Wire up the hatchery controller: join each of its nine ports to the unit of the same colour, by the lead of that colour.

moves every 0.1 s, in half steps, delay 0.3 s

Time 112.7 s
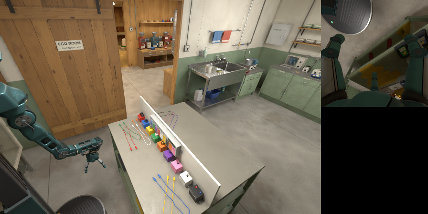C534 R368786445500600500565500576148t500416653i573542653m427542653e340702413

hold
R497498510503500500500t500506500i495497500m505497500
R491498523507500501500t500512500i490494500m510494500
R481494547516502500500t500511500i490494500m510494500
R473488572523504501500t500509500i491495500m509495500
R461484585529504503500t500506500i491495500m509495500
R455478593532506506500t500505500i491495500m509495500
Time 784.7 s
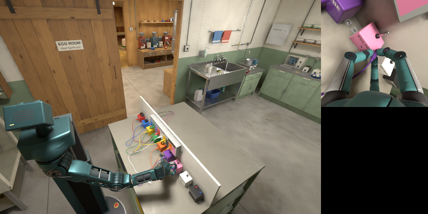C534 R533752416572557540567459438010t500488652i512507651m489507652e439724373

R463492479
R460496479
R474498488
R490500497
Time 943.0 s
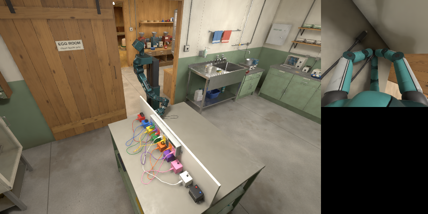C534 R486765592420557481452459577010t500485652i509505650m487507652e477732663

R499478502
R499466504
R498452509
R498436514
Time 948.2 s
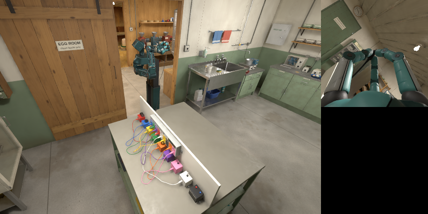C534 R518569593543458420414455477010t500486652i509505651m487507652e482651629

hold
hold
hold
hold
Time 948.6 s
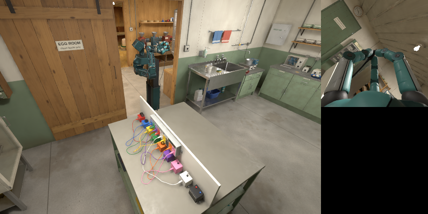C534 R518569593543458420414455477010t500486652i509505651m487507652e482651629

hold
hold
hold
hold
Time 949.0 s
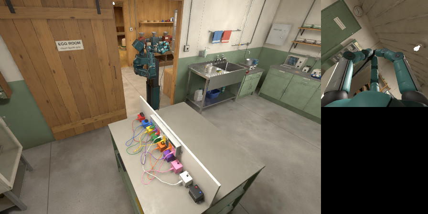C534 R518569593543458420414455477010t500486652i509505651m487507652e482651629

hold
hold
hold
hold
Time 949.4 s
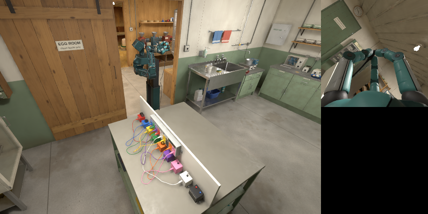C534 R518569593543458420414455477010t500486652i509505651m487507652e482651629

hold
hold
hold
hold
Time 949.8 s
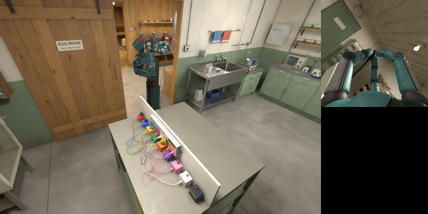C534 R518569593543458420414455477010t500486652i509505651m487507652e482651629

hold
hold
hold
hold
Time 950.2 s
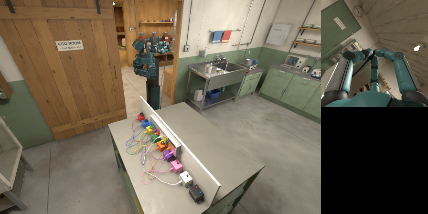C534 R518569593543458420414455477010t500486652i509505651m487507652e482651629

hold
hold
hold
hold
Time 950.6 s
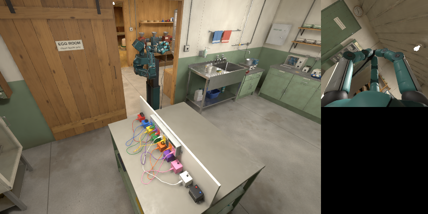C534 R518569593543458420414455477010t500486652i509505651m487507652e482651629

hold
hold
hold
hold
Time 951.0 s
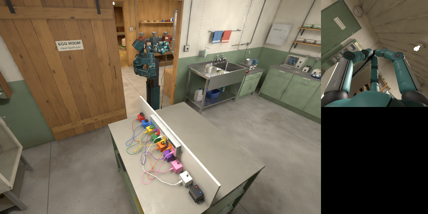C534 R518569593543458420414455477010t500486652i509505651m487507652e482651629

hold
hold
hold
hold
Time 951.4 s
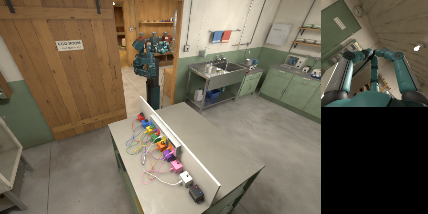C534 R518569593543458420414455477010t500486652i509505651m487507652e482651629

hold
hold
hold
R474490494497500497500
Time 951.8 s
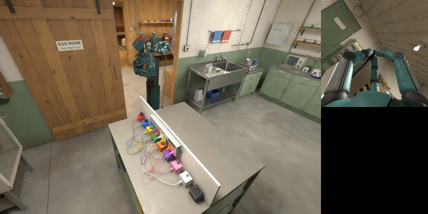C534 R518569593543458420414455477010t500486652i509505651m487507652e482651629

R445480487493500496500
R416470481490500494500
R400466475487498494500
R393462474485500493500
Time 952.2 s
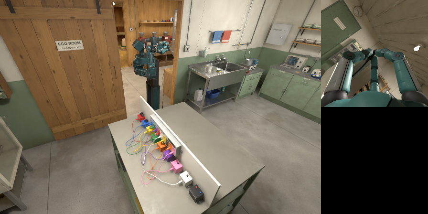C534 R516568593543456421413455478010t500486652i509505651m487507652e477651626

R395462476485500493500
R396462477487500491500
R397462476487500491500
R396462474485500493500
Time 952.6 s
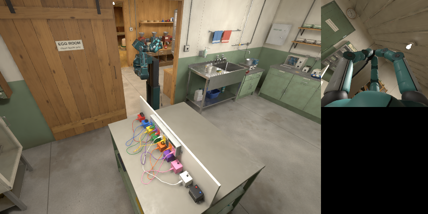C534 R495561587541447426411457482010t500486652i509505651m487507652e454649619

R395462476485500493500
R395462476485500493500
R399462477487502494500
R415468480490502494500
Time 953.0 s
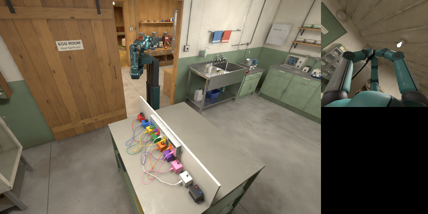C534 R473552582538438431409461486010t500486652i509505651m487507652e432647618

R436476485491500495500
R465486491
R488496495497500497500
hold
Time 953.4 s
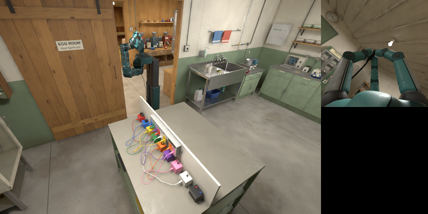C534 R453545577534430437407464489010t500486652i509505651m487507652e418644621

hold
hold
hold
Rm503497499
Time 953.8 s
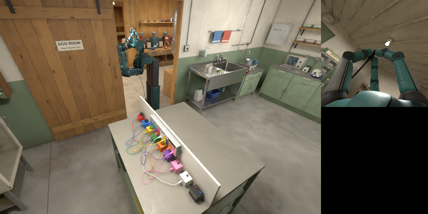C534 R450544576534429439407465490010t500486652i509505651m487507652e417644622

hold
R502498501
R502488501m503497498e500488500
R500472500e500472500
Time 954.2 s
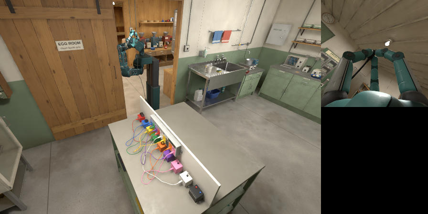C534 R450544577534429439407465490010t500486652i509505651m487507652e417644622

R499456502e500456500
R499448502e500448503
R500450503e500450503
R502456501e502456501
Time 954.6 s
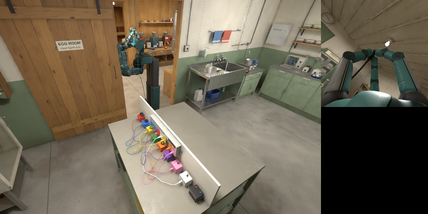C534 R450540576534429438407465490010t500486652i509505651m487507653e417638622

R500460500e500460500
R500470500e500470497
Re498486496
R500498500
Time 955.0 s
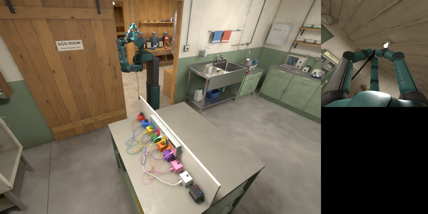C534 R450529577534429439407465490010t500486652i509505651m487507652e417628622

hold
hold
hold
hold
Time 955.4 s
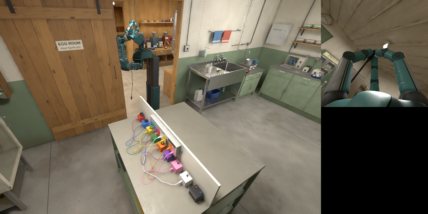C534 R450527577534429438407465490010t500486652i509505651m487507652e417627622

hold
hold
B501500500
B506500500
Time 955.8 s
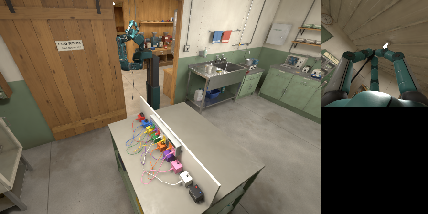C534 R450527577534429439407465490010t500486652i509505651m487507652e417627622

B512500500
B520500500
B526500500
B533500500
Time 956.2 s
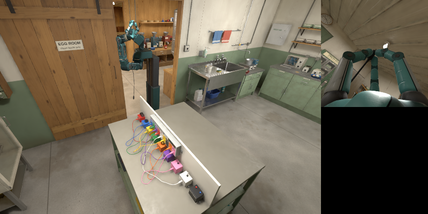C534 R450527577534429439407465490010t500486652i509505651m487507652e416627621

B539500501
B546500501
B551500501
B555500501
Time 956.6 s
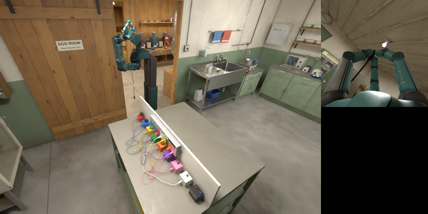C534 R439527570534429439407465490010t500486652i509505651m487507652e403627614

B560500501
B564500501
B568500501
B570500502
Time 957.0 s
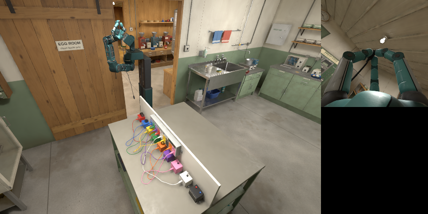C534 R423527562534429439407465490010t500486652i509505651m487507652e389627606

B572500502
B574500502
B574500501
B574500501
